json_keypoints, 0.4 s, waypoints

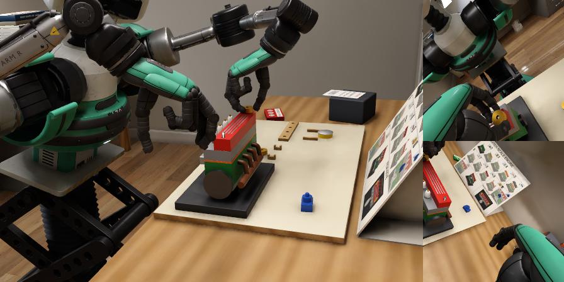R 460 -312 1023, 0 0 -100, 87 50 1, 66, tips 15 5 124, 24 84 126, 6 88 125, -10 40 67, -21 39 59. L 469 39 979, -1 -1 -100, 100 5 -1, 16, tips 30 -33 123, 23 -71 126, 4 -58 123, -10 -43 56, -22 -42 51. Base. Camera 759 -907 1256, -35 87 -34, 93 36 -6
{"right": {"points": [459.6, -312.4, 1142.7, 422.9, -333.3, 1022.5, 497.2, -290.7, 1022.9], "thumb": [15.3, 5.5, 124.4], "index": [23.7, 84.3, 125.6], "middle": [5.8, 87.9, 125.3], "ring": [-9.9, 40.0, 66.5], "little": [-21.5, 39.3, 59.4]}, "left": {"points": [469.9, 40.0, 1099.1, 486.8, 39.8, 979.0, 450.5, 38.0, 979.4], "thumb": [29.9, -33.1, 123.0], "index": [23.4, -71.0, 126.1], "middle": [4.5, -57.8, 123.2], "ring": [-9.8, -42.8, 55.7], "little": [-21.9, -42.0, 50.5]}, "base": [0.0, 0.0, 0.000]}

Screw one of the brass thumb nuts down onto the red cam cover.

{"right": {"points": [460.1, -215.1, 1138.6, 435.3, -228.9, 1018.4, 485.9, -199.9, 1018.8], "thumb": [15.2, 21.4, 124.5], "index": [23.7, 72.5, 125.6], "middle": [6.0, 75.5, 125.4], "ring": [-9.9, 40.1, 66.3], "little": [-21.3, 39.3, 59.3]}, "left": {"points": [467.8, 67.9, 1123.6, 496.1, 72.8, 1003.4, 438.4, 60.0, 1003.9], "thumb": [17.7, -21.9, 124.2], "index": [23.3, -74.5, 125.0], "middle": [6.5, -75.1, 125.2], "ring": [-9.7, -41.0, 61.0], "little": [-21.1, -38.2, 56.2]}, "base": [-0.1, 0.0, 0.000]}
